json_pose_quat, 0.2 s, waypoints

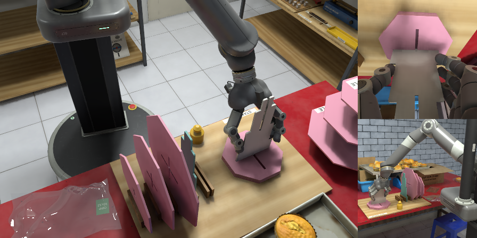R 615 448 98, 47 14 -87, -21 98 5, 88, tips 0 -59 176, 30 44 178, 0 52 178, -30 44 178. Camera 1103 87 789, -65 18 -74, 26 97 0
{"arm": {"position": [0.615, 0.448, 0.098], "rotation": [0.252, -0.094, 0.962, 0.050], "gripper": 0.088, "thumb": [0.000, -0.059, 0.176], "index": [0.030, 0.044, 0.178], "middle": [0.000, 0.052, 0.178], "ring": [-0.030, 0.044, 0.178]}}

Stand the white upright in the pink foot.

{"arm": {"position": [0.614, 0.448, 0.090], "rotation": [0.254, -0.091, 0.962, 0.044], "gripper": 0.073, "thumb": [0.000, -0.055, 0.176], "middle": [0.000, 0.046, 0.178]}}
